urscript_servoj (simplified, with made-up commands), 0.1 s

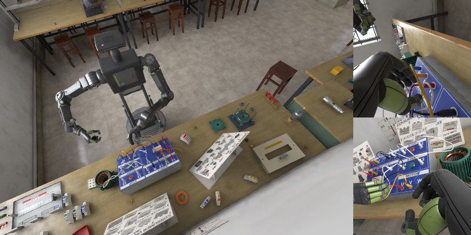R joints -34 63 29 110 126 -41 6, 400 -327 969, 11 89 -44, 99 -11 3, 12, tips 17 28 106, 17 66 108, 6 43 74, -10 40 66, -22 40 60. L joints 42 10 -54 93 47 -46 -77, 529 -127 900, 79 -29 -54, 37 93 4, 22, tips 15 -29 124, 21 -65 126, 4 -66 126, -13 -66 122, -27 -69 110. Torso joints 411. Base. Camera 1087 5 2018, -48 18 -86, 42 90 -4
right: servoj([-0.5954, 1.1028, 0.5019, 1.9253, 2.1987, -0.7197, 0.1084])
right: rq_move(223)
right: set_thumb([0.017, 0.028, 0.106])
right: set_index([0.017, 0.066, 0.108])
right: set_middle([0.006, 0.043, 0.074])
right: set_ring([-0.010, 0.040, 0.066])
right: set_little([-0.022, 0.040, 0.060])
left: servoj([0.7375, 0.1753, -0.9449, 1.6166, 0.8133, -0.8046, -1.3413])
left: rq_move(197)
left: set_thumb([0.015, -0.029, 0.124])
left: set_index([0.021, -0.065, 0.126])
left: set_middle([0.004, -0.066, 0.126])
left: set_ring([-0.013, -0.066, 0.122])
left: set_little([-0.027, -0.069, 0.110])
set_torso([0.411])
set_base([0.000, 0.000, 0.0000])

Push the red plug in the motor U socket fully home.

right: rq_move(224)
right: set_index([0.018, 0.066, 0.107])
left: servoj([0.7506, 0.1295, -0.9581, 1.5585, 0.7984, -0.7873, -1.3456])
left: set_thumb([0.015, -0.028, 0.124])
left: set_little([-0.027, -0.068, 0.110])
set_base([0.000, 0.000, -0.0001])
